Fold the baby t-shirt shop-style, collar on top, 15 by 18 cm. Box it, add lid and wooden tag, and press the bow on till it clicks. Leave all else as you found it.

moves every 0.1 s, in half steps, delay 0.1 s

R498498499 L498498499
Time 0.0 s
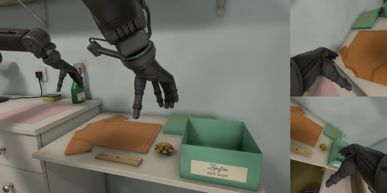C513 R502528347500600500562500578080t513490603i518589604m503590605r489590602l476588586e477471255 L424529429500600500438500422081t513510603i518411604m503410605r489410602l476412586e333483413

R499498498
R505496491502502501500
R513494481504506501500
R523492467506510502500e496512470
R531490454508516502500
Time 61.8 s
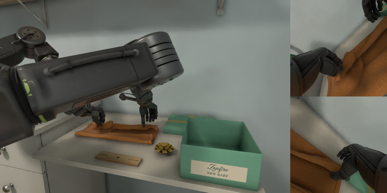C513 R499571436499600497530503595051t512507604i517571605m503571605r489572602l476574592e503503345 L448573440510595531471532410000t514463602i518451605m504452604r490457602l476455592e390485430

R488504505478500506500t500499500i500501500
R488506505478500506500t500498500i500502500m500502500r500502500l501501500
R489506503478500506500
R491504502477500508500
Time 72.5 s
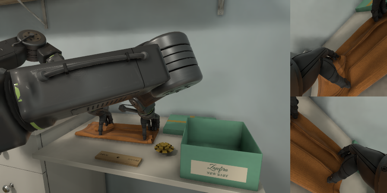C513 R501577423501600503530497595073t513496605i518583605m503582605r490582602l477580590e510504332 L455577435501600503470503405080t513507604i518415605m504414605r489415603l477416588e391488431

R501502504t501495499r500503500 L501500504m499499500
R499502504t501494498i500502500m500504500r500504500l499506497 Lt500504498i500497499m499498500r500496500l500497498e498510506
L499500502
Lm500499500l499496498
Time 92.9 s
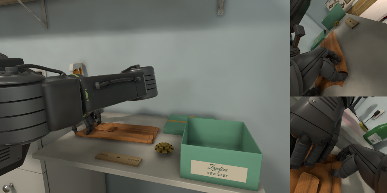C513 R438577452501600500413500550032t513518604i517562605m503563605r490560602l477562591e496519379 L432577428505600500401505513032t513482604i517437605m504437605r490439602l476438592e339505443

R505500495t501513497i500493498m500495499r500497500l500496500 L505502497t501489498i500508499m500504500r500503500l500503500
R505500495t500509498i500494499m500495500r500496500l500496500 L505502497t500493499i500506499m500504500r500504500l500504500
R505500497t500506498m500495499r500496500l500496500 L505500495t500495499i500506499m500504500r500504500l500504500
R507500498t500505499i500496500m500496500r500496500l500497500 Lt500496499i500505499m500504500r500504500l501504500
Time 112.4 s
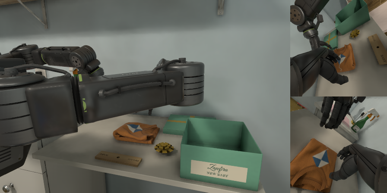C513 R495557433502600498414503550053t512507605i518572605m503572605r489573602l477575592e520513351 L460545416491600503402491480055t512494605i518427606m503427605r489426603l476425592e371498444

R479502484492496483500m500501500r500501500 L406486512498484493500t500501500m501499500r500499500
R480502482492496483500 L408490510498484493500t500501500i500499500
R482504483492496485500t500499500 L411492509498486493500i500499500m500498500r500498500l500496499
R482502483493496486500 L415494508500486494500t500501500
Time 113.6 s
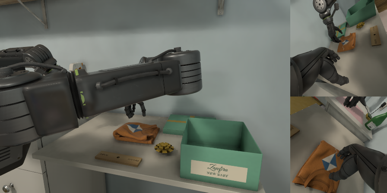C513 R490559427521597489414524545055t512506605i518573605m503573605r489574602l477575592e519509352 L429543420500600500407500462059t512497605i518425606m503425605r489424603l477423591e337501442

hold
R490498499500498500500
R481500501501496502500t501501500i500499500m501499500r500499500l500499500
R470502502503492505500t501503500i500498500
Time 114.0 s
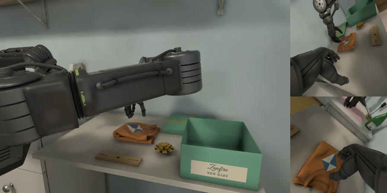C513 R489559427521597489414524544055t512506605i518573605m503573605r489574602l477575592e519509352 L429543420500600500408500462059t512497605i518425606m503425605r489424603l477423591e337501442

R465504505502490507500t500501500m500498500r500498500l500499500
R462506504502490507500t500502500r500498500l500498500e491504516
R459508506502488507500t500507500i500496500m500497500r500496500l500497500
R459510506504486509500t500499500i500499500m500499500r500497500
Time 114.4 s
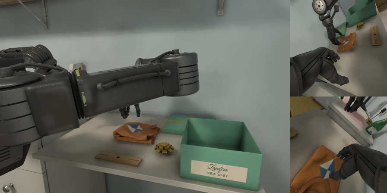C513 R483560428518598491411520540051t513508605i518571605m503571605r489572602l477573592e518510354 L429543420500600500408500462059t512497605i518425606m503425605r489424603l477423591e338501442

R462512504506486510500t500504500i500497500m500498500r500496500l500497500
R468516504506484510500t500501500i500498500m500498500r500498500l500499500
R472518503506484510500t500503500m500499500r500498500l500498500
R477524502t500508499i500496499m500497499
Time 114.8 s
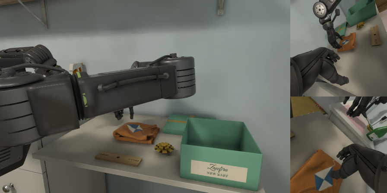C513 R477562430513599495406514532044t513511605i518568605m503569606r489568602l477570592e517512356 L429543420500600500408500462059t512497605i518425606m503425605r489424603l477423591e337501442

R481526501501494504500t500500499i500499500m500499500r500499500l500498500
R485530500t500505500i500497500m500497500r500499500l500499500
R490532499t500497500i500500501
R494532500
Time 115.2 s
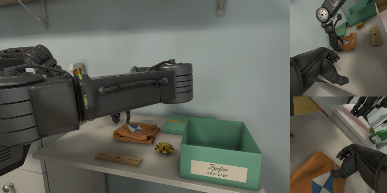C513 R474567430511599496405512528038t513515604i518565605m503567605r489567602l477568592e516515358 L429543420500600500408500462059t512497605i518425606m503425605r489424603l477423591e337501442

R496530499i500501500
R499528498t500499500e499508504
R499526498
R499522498
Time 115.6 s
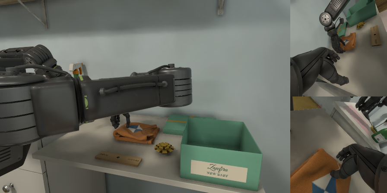C513 R473573430511599496405511528040t513513604i518566605m503566605r489566602l477568592e515518359 L429543420500600500408500462059t512497605i518425606m503425605r489424603l477423591e337501442

R499518498
R499516498
R499514498
hold
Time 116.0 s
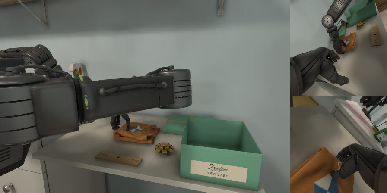C513 R473576430511599496405511528040t513513604i518566605m503566605r489566602l477568592e515520359 L429543420500600500408500462059t512497605i518425606m503425605r489424603l477423591e337501442

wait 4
R501500498
R502500499
hold
R501500498
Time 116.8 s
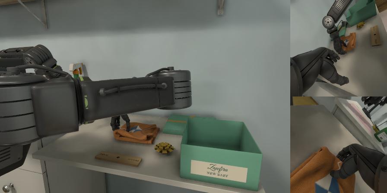C513 R473577430511599497405512528040t513513604i518566605m503566605r489566602l477568592e515520359 L429543420500600500408500462059t512497605i518425606m503425605r489424603l477423591e337501442

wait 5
R501500498t500500501
R503500497t500502500i500498500m500498500r500498500l500498500
R505500497t500505500i500497500r500494500l500494500
R505500495t500502500i500498500m500498500r500498500l500499500
R505500495t500504500i500498500r500494500l500495500
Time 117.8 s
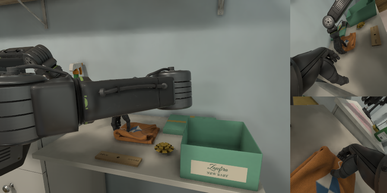C513 R474577430511599497405512529035t513516605i518564605m503564605r489563602l477564592e516520358 L429543420500600500408500462059t512497605i518425606m503425605r489424603l477423591e337501442

R505500495t501511498i500494499m500497499l500496500
R505500497t501517496i500491498m500495499r500495500l500495500
R505500497t502517496i500490498m500494499r500497500l500496500
R505500497t501513496m500494499r500496500l500497500
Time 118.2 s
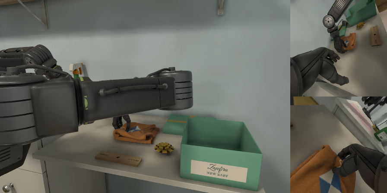C513 R475577430511599497405512528016t513529602i518556604m503559604r489558602l476560592e516520358 L429543420500600500408500462059t512497605i518425606m503425605r489424603l477423591e338501442

R505500497t501509497i500494499m500495499r500496500l500496500
R505500495t500506499m500496500r500496500l500496500
R505500495i500496500m500497500r500497500
R505500495t500505499i499496500m500497500r500497500l501497500
